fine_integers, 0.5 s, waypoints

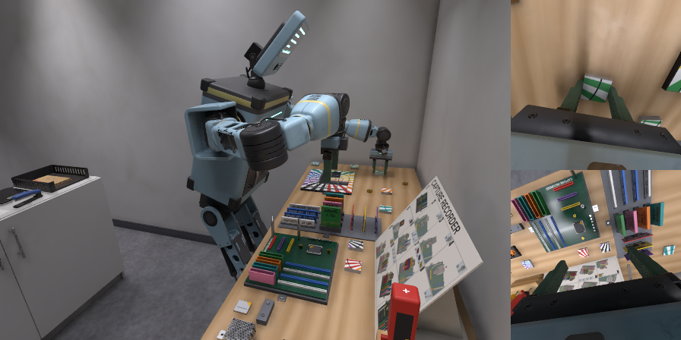R 396 -182 277, -1 0 -100, 0 100 0, 110. L 527 577 24, 0 0 -100, -100 5 0, 46. Base. Camera 547 -1048 602, -41 85 -34, 91 41 -6
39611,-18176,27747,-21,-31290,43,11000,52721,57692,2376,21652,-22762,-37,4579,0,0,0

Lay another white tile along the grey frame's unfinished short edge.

39601,-18179,27754,-19,-31291,42,11000,46822,55863,5732,16850,-26523,3,3679,8,3,0
